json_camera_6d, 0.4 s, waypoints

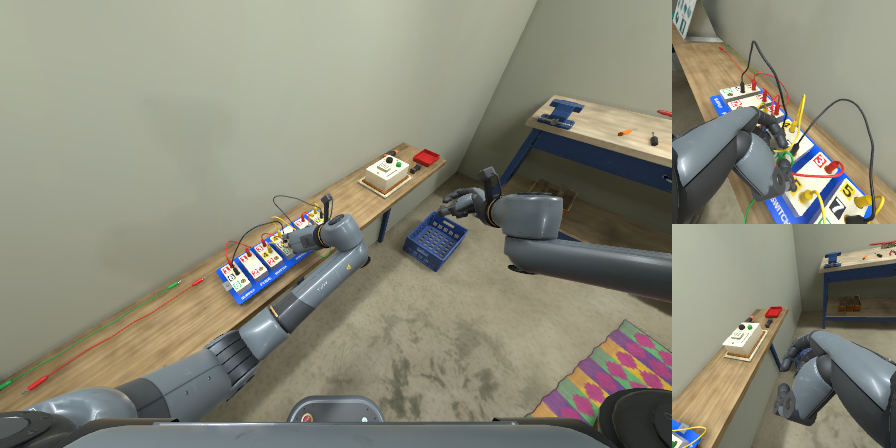R 278 -45 589, -59 16 80, 68 -43 59, 8, tips 17 29 107, 25 63 109, 6 44 75, -13 40 67. L -111 31 712, -14 -5 99, 92 -37 11, 7, tips 17 -30 108, 25 -62 109, 6 -43 75, -13 -40 66. Base. Head 0 48. Camera 624, 0 -67 -74
{"right": {"position": [0.278, -0.045, 0.589], "rotation": [-0.435, -0.889, -0.145, 0.684, -0.430, 0.589], "gripper": 0.008, "thumb": [0.017, 0.029, 0.107], "index": [0.025, 0.063, 0.109], "middle": [0.006, 0.044, 0.075], "ring": [-0.013, 0.040, 0.067]}, "left": {"position": [-0.111, 0.031, 0.712], "rotation": [-0.363, -0.927, -0.096, 0.922, -0.372, 0.109], "gripper": 0.007, "thumb": [0.017, -0.030, 0.108], "index": [0.025, -0.062, 0.109], "middle": [0.006, -0.043, 0.075], "ring": [-0.013, -0.040, 0.066]}, "base": [0.000, 0.000, 0.000], "head": [-0.001, 0.836]}

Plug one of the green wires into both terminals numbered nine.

{"right": {"position": [0.277, -0.045, 0.590], "rotation": [-0.435, -0.889, -0.144, 0.684, -0.430, 0.589], "gripper": 0.008, "thumb": [0.017, 0.030, 0.107], "index": [0.025, 0.064, 0.109], "middle": [0.006, 0.044, 0.075], "ring": [-0.013, 0.040, 0.067]}, "left": {"position": [-0.111, 0.032, 0.713], "rotation": [-0.363, -0.927, -0.096, 0.922, -0.372, 0.109], "gripper": 0.000, "thumb": [0.017, -0.036, 0.108], "index": [0.025, -0.055, 0.109], "middle": [0.006, -0.044, 0.075], "ring": [-0.013, -0.040, 0.067]}, "base": [0.000, 0.000, 0.000], "head": [-0.002, 0.836]}
